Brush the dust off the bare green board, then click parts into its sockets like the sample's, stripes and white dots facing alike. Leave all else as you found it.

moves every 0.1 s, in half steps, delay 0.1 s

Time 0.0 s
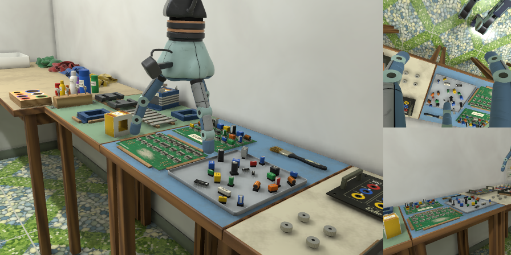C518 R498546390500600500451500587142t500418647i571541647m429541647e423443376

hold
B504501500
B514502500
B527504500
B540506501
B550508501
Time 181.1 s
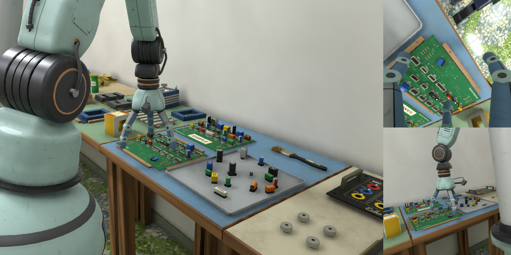C518 R473586481501600500411500546142t500418646i570540647m430540647e462450437

Rt500504501i498499500m503498500
R502500498t500516500i490494499m510494500
R506502497t500513500m510494500
R508504497t500509499i491495499m509495499
R506504497t500505500i490494500m509495500
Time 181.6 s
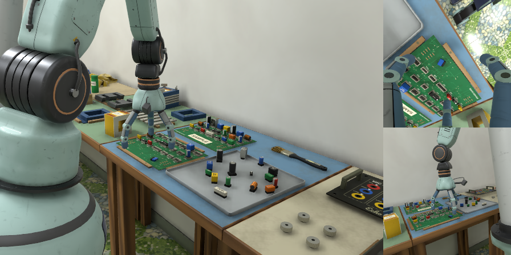C518 R474586481501600500411500546123t500431647i561535647m439535647e463450437

R506502497500502498500t500504500i489494500m510494500
R506502497t500505500i489494500m511494500
R505502495t500506500i490494500m510494500
R505502495t500508500i489494500m510494500
R508502497t500508500i489494498m510494499
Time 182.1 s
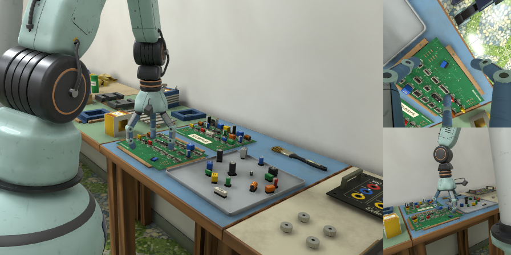C518 R475587480501600500412501547095t500439647i546526647m454527647e463450437

R508504497498500498500t500509500i490494494m510494495
R508504497t500509500i490494490m510494491
R506502497500502498500t500509499i489493488m512493487
R506502497t500511495i490494492m510494491
R506502497t500512491i491495496m510495495
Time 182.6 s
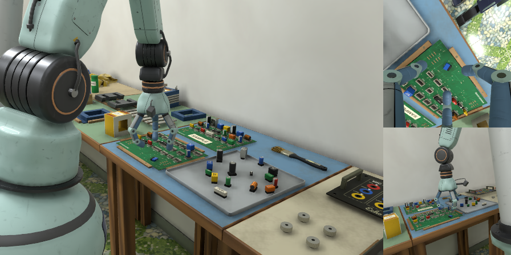C518 R477587479503600499412503548059t500453646i528516635m471517636e464450437

R506504497t500512489i498499499m503499499
R506504497500500498500t500513490i496498499m504498499
R507502495
R507502495t500507498
R506508497498502500500t500502501i499500500
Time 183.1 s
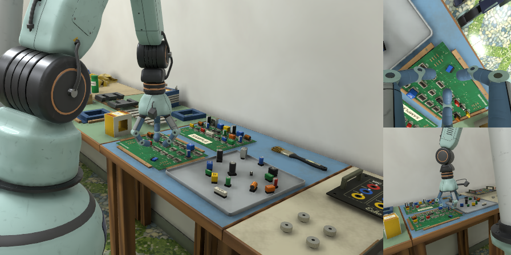C518 R479588478503600499412503548036t500472633i522513633m478513633e465451437

R504514499t500495502i496498498m504497498
R502518500500500498500t500500499i500499500m501499500
R500518500t500504498
R500518500t500505499i501501501
R500518500
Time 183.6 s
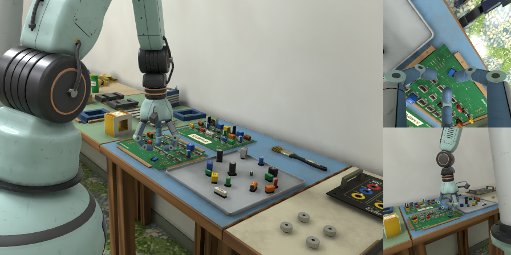C518 R480592478504600498413504548032t500474632i520511632m480512632e467453441

R500512500
hold
hold
R502512500
R504524499500502500500
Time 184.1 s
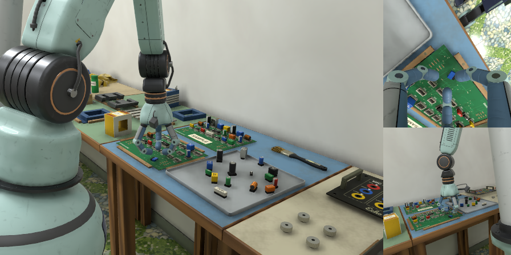C518 R480595478504600498413504548032t500476633i520512633m480512632e468455443

R502528500
R500524500
R500514500
hold
hold
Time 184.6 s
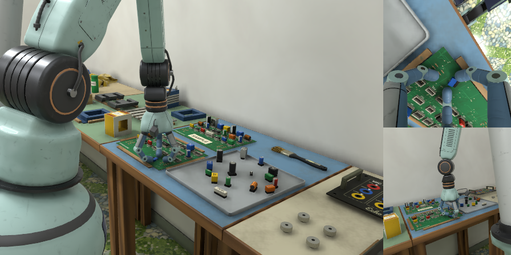C518 R480600478504600498413504549032t500476633i520512633m480512632e470458447

Rt500505500i496497500m504498500
hold
Rt500505500i496497500m504498500
Rt500504500i496498500m504498500
R500502500t500501500i499500500m501499500
Rt500501498i497498498m503498498
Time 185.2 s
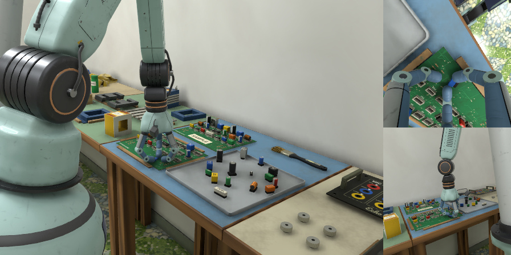C518 R480600478504600498413504549021t500482633i516509633m484509633e470458447

R500500500t500501498i495497497m505498497
Rm505498497
Rt500502499i494498497m505498497
hold
Rt500501500
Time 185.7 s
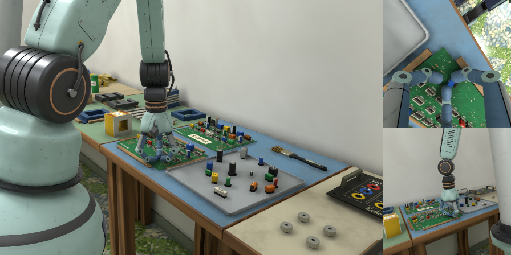C518 R480600478504600498413504549018t500484631i516507632m484508632e470458447

hold
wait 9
R500498500
R500494500
R500492500
R500490500
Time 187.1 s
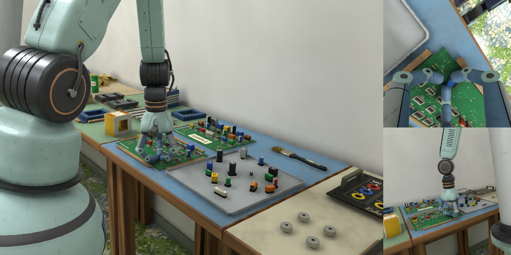C518 R480600478504600498413504549018t500484631i515507632m484507632e469457446

R500486500
R500486500
hold
R500498500
hold
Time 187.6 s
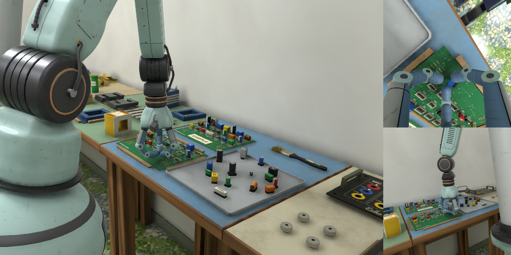C518 R480597478504600498413504549018t500484631i515507632m484507632e468456444

hold
R500488500
R502476502
R514472510500506500500
R528474521500514502500
R544484533498520502500
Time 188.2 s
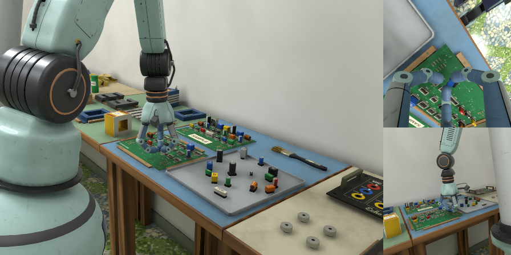C518 R482592479504600498415504552018t500484631i515507632m484507632e468453441

R558494540498526502500
R563500546500528502500
R565500545500528502500
R560502542500526502500
R553504537502524500500
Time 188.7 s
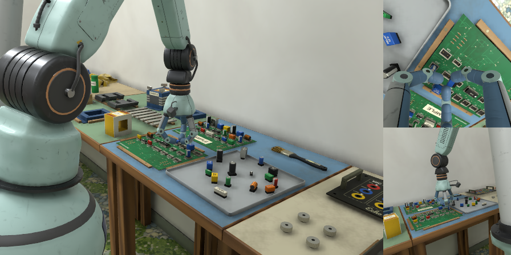C518 R498590491500600497430502571018t500484631i515507632m484507632e475460446

R540508529502518500500
R523512516500510500500
R509510506500506500500
hold
R500500500
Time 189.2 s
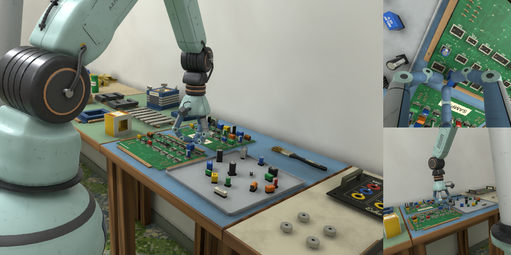C518 R505592496499600497439502579018t500484631i515507632m484507632e478464449

hold
R500500500
hold
R498502500
R498506500
R498510500500502500500
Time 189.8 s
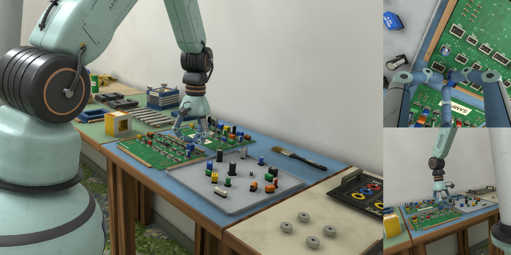C518 R505593496500600498439502579018t500484631i515507632m484507632e478464449

R500510500
R500506500
R500504500
hold
R500502500
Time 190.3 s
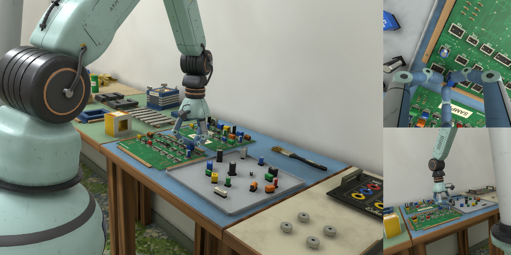C518 R505595496500600498440502580018t500484631i515507632m484507632e479465450

Rt500499500i496500498m505499498
Rt500496501i500502499m501502499
Rt500493501i504504500m497504500
Rt500493501i505505500m495505500
Ri505504501
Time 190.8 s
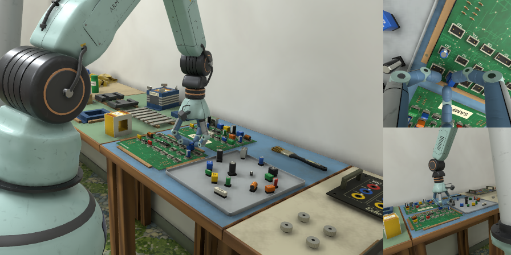C518 R505595496500600498440502580026t500478632i518510632m482510632e479465450

Rt500498501
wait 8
R500498500
R500492500
R500486500
R500482500
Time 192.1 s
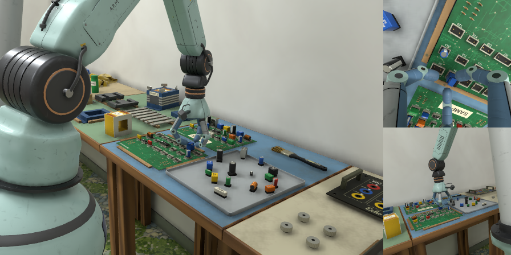C518 R505594496500600498440502580033t500476633i521512633m479512632e478464449

R500478500
R500474500
R500474500
R500478502
R500484502
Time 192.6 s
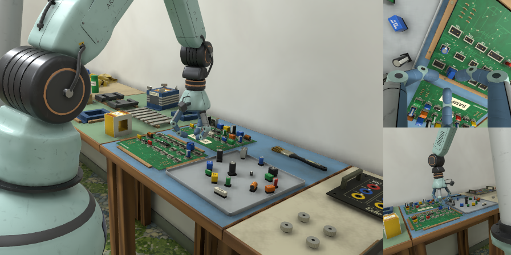C518 R505587496500600498440502580033t500476633i521512633m479512632e476461447

hold
hold
hold
Rt500498502i502501502m498501502
Rt500486510i512507510m488507511
Rt500468515i530518516m470517516
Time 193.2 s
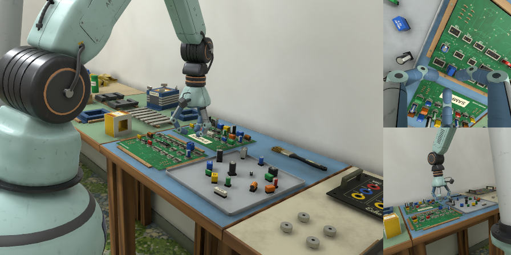C518 R505586496500600498440502580040t500472636i524514636m476514636e476461446

Rt500451511i541524512m459523512
Rt500461504i537521504m463521504
Rt500473498i523513498m477513498
Rt500489498
hold
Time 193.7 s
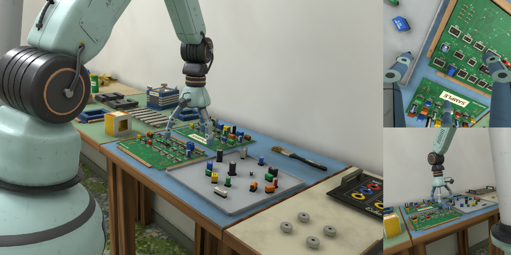C518 R505586496500600498440502580142t500419647i570540647m431540647e476461446

hold
R500500500500500502500t500506501i495497500m505497500
R500500500502500502500t500513500i490494500m510494500
R502500498502500502500i490494500m510494500
R500500498502500502500t500509499i491495499m509495499
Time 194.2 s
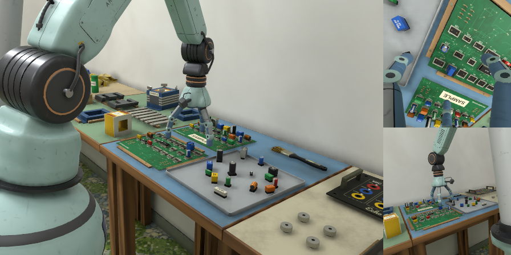C518 R505586496499600499440500580125t500429647i561535647m439535647e476460446

R500500500502500502500t500506499i491495499m509495499
R500500500502500502500t500505500i491495500m510495500
R502500500502500502500t500505500i490494500m511494500
R502500500502498502500t500507500i489494500m511494500
R500500500504498501500t500508500i490494500m511494500
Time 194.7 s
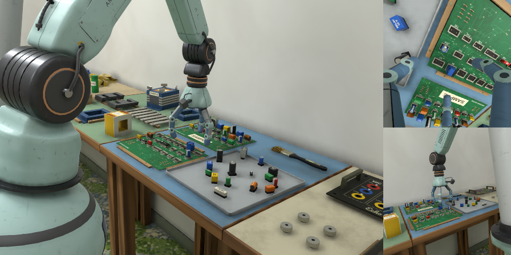C518 R505586496497600501439497579097t500439647i547527647m454527646e477460445

R500500498505500503500t500509500i490494500m511494500
R500502498507500505500t500508500i490494500m510494500
R502504500509498506500t500508500i490494500m510494500
R502504498509498506500t500508500i490494500m510494500
R502504498509500506500t500511500i489494500m510494500
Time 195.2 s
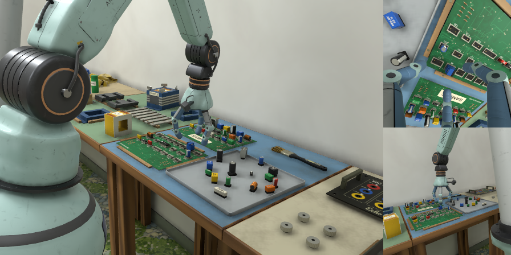C518 R505587496492599508439489578066t500452647i533519647m468518647e478460443

R500502498509500506500t500512500i489494500m510494500
R500502498509498506500t500512500i495497500m504497500
R502504500509498506500t500512500i495497500m504497500
R502504500510498508500t500513500m503498500
R502504498510498508500t500502499i495497499m505498499
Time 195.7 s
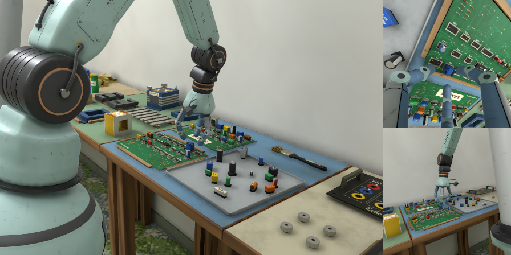C518 R505587496486598516439478576038t500470647i522513647m478513647e480460442

R500504498509500506500t500504498i491495497m509495497
R500504498509500506500t500503499i498499499m502499499
R502504498509498506500t500507499i496498498m504498498
R502504498509498506500t500506499i497498499m502499499
R502504498509500506500t500498501i502501501m498501501
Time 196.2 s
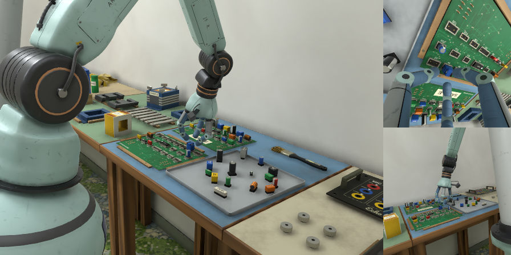C518 R505588496479595524440468573024t500477645i516509644m484509644e483461440

R500502500t500498501i505503502m495503502
hold
hold
hold
R502510502
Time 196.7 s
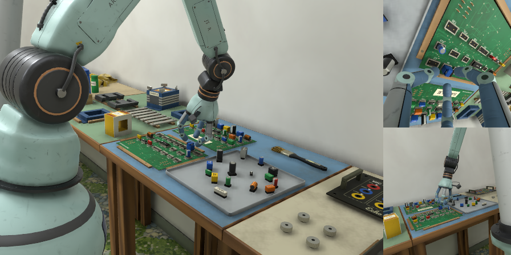C518 R505589496478594527440465572032t500475646i521512646m479512646e484461440

R502520502500498498500
R502524502
R500520500
R500512500
hold
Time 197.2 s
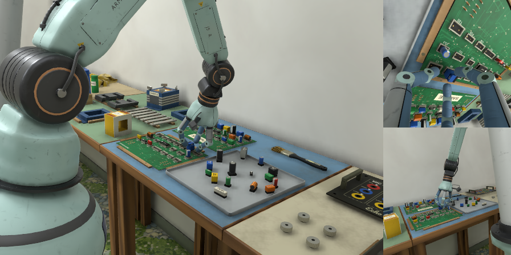C518 R506594496478594526439466572032t500475646i521512646m479512646e486464442

hold
Rt500504500i496498500m503498500
hold
Rt500504500i496498500m503498500
Rt500504500i496497500m503498500
Rt500504500m503498500
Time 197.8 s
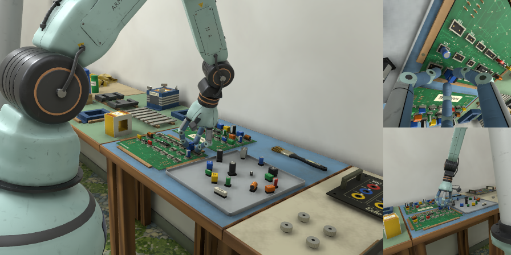C518 R506594496478594526439466572025t500480646i517510646m482510646e486464442

Rt500504500m504498500
Rt500501499i497498498m503499498
Rt500502498i493497496m506497497
hold
Rt500503499i493497497m507497497
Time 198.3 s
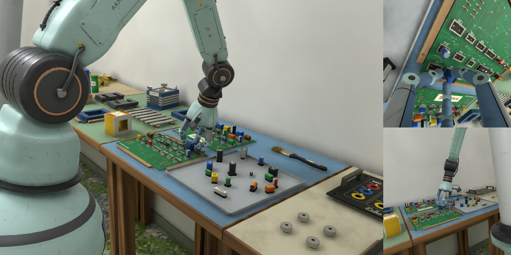C518 R506594496478594526439466572017t500484645i515507646m484508646e486464442

Rm507498498
hold
hold
hold
Ri493499498
R500498500
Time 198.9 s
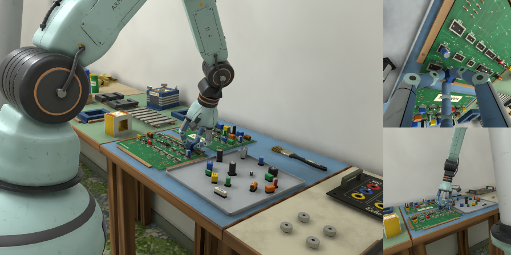C518 R506594496478594526439466572015t500486644i515505645m484507646e486464442

R500494500
R500490500
R500490500
R500488500
R500488500
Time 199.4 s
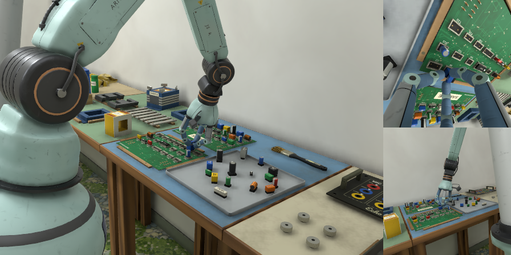C518 R506591496478594526439466572015t500486644i515505646m484507646e485463441

hold
R500498500
hold
hold
R500486500
R500470500
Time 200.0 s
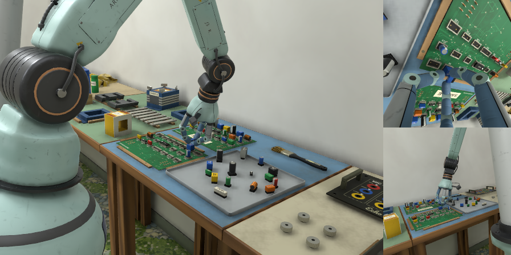C518 R506589496478594526439466572015t500486644i515505646m484507646e484462440

R498468498498500498500
R493474497493498495500
R483484495483494487500
R470494491473492476500
R464500490466490469500
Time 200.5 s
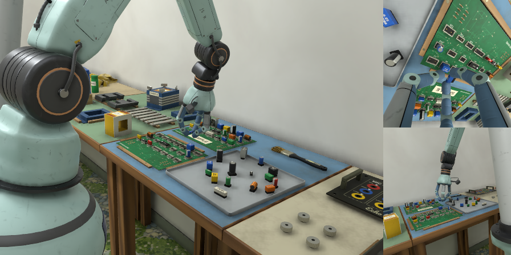C518 R502583494488598514434481573015t500487644i515505646m484507646e477457439

R459502487461488466500
R459502487461488462500
R459502487463488462500
R459504485464488460500
R461504485464488460500
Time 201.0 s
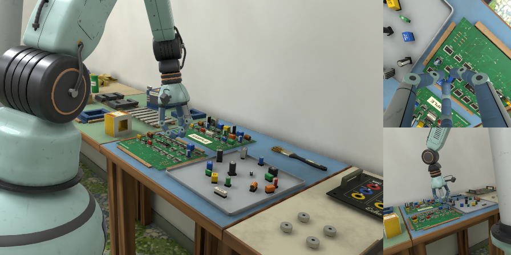C518 R492584489522596481428530563015t500487644i515505646m484507646e465457449

R459504485464488460500
R459504485466488459500
R459504485468488457500
R459506485470488457500
R461510485470490459500
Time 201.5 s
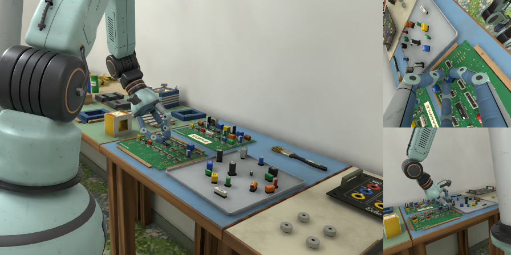C518 R481584484560569459443572539015t500487644i515505646m484507646e451467466

R463514484473490460500
R471526487480492469500
R480538491486494480500
R491540495492498489500
R498532498
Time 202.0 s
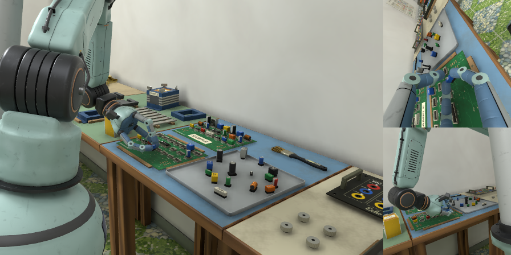C518 R475591481577544454462590523015t500487644i515505646m484507646e441484480

R502518498
hold
hold
hold
R500504500
R500508500
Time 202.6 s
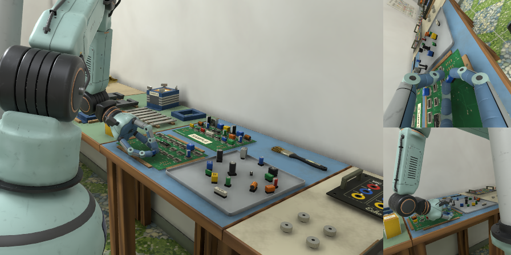C518 R475594481577544454462590523015t500487644i515505646m484507646e441486481

R500508500500500498500
R500506500
R500506502
hold
R500502500
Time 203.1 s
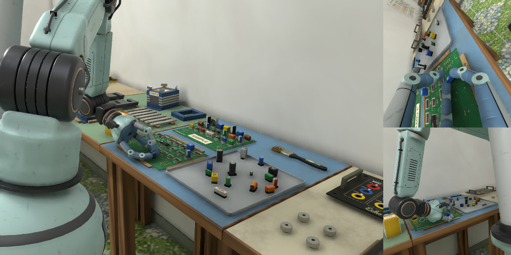C518 R475595481577543454463590523015t500487644i515505646m484507646e441488482

hold
R500502500
hold
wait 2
Rt500499501i494500498m505499498
Rt500495501i499503499m501501499
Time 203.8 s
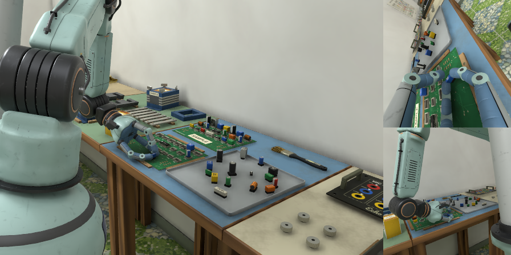C518 R475596481577543454463590523015t500486644i515505646m484507646e440488482

Rt500492502i504505500m497504500
Rt500491502i506506501m496505501
Ri506506501m496505501
Ri506507502
Ri506507502m498501500
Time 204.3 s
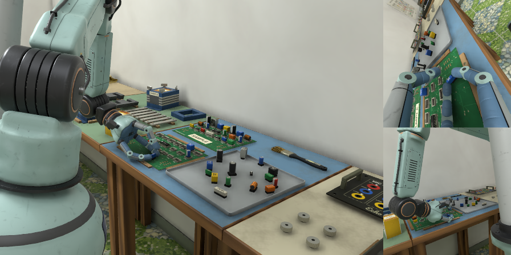C518 R475595481577543454463590523029t500476647i519509646m480511646e441488482

Ri505507502m499501500
Ri505508502
Ri505508502
R498500498i506509502
hold
R496498501i505509502
R489494506
R484486511
